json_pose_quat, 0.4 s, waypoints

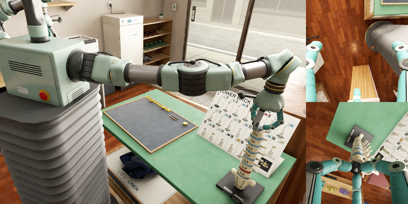R 131 -822 330, -1 2 -100, 88 -47 -2, 19, tips 0 -20 133, 14 8 133, -15 8 133. L 344 293 454, 0 0 -100, 0 -100 0, 142, tips 0 82 147, 71 -41 147, -71 -41 147. Base. Camera -592 -663 778, 82 28 -49, 34 -94 3
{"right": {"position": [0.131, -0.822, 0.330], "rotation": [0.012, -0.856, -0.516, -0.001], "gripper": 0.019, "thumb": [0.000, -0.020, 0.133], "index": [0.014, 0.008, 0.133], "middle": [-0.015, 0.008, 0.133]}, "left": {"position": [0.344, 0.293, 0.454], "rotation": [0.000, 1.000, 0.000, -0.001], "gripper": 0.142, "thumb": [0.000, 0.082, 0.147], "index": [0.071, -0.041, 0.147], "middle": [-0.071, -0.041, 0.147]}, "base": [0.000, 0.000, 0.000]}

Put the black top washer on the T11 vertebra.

{"right": {"position": [0.131, -0.822, 0.322], "gripper": 0.004, "thumb": [0.000, -0.013, 0.129], "index": [0.004, 0.003, 0.126], "middle": [-0.005, 0.003, 0.126]}}
